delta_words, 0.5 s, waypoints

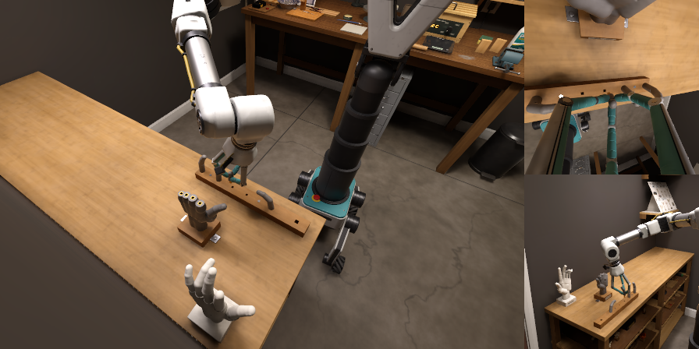R -73 563 475, -22 94 27, -43 -34 84, 10, tips 0 -11 199, 10 6 199, -11 6 199. Base. Camera 653, 3 76 65, 100 -3 0

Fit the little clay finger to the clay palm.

R left 20 up 35 near 20 tipnear 13 cw 36 tipleft 3 close 10t500515495i483489492m519488491 B500501500
